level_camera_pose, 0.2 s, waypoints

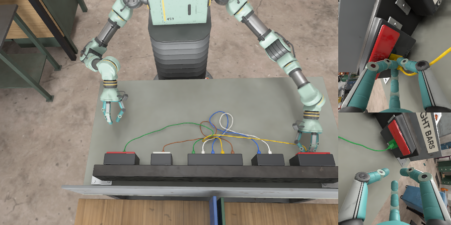R -334 992 437, -5 63 -77, -88 -39 -26, 29, tips 0 -23 147, 19 11 147, -20 11 147. L 528 1073 287, -9 46 -88, -83 45 32, 4, tips 0 14 146, 1 1 139, -12 -7 145. Base. Camera 1988, -7 90 42, 100 7 0
R417748359495563423412461474029t500500500i500500500m500500500 L632768322491546412417545532004t500500500i500500500m500500500 B500500500

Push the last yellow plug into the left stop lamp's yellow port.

Rm500501500 L632769322491546412417545532000t500489495i499499500m512507494
